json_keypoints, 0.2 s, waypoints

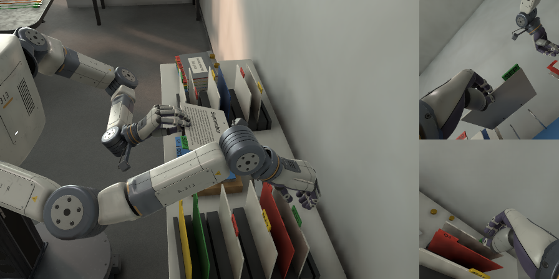R 817 -211 201, 17 4 -98, 96 21 17, 10, tips 15 34 124, 21 59 126, 4 59 125, -13 60 122, -28 62 109. L 549 64 176, 98 16 -13, -16 18 -97, 0, tips 16 -41 124, 21 -54 126, 3 -52 125, -12 -50 121, -27 -48 109. Base. Camera 644 -739 818, -2 76 -65, 100 3 0
{"right": {"points": [796.6, -215.3, 319.5, 802.5, -214.0, 198.7, 831.2, -207.7, 203.9], "thumb": [14.9, 34.4, 124.0], "index": [20.9, 59.4, 125.6], "middle": [3.9, 59.2, 125.5], "ring": [-12.6, 59.9, 121.6], "little": [-27.6, 62.0, 109.3]}, "left": {"points": [431.6, 45.1, 191.5, 547.5, 66.3, 166.4, 550.6, 62.7, 185.8], "thumb": [15.8, -40.6, 123.8], "index": [21.1, -53.8, 126.1], "middle": [3.3, -52.0, 124.5], "ring": [-12.4, -50.1, 120.9], "little": [-27.1, -48.4, 108.7]}, "base": [0.0, 0.0, 0.000]}

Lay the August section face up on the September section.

{"right": {"points": [796.4, -215.3, 319.2, 802.2, -214.1, 198.4, 831.3, -207.8, 203.7], "thumb": [15.2, 34.6, 124.3], "index": [20.9, 59.6, 125.6], "middle": [3.9, 59.1, 125.5], "ring": [-12.5, 60.6, 121.7], "little": [-28.1, 62.4, 109.4]}, "left": {"points": [430.4, 46.5, 183.6, 547.0, 66.7, 161.6, 549.6, 63.1, 181.1], "thumb": [17.9, -76.5, 102.9], "index": [18.9, -29.1, 113.5], "middle": [4.9, -44.0, 120.0], "ring": [-11.6, -45.2, 118.8], "little": [-27.1, -48.2, 108.7]}, "base": [-0.2, -0.1, 0.000]}
